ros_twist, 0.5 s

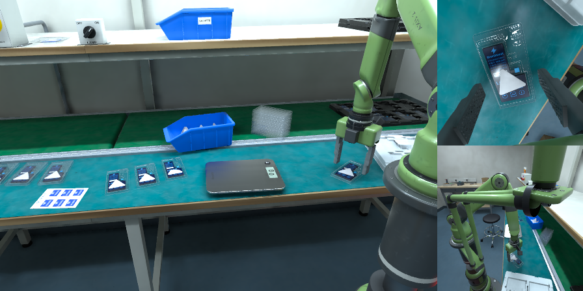R 202 -261 27, 0 0 -100, -99 17 0, 78. Camera 23 581 490, 57 -69 -45, -78 -63 -2

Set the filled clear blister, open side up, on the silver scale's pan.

twist: {linear: {x: -0.001, y: 0.001, z: -0.032}, angular: {x: 0.00, y: 0.00, z: 0.00}}
gripper: {position: 0.078}
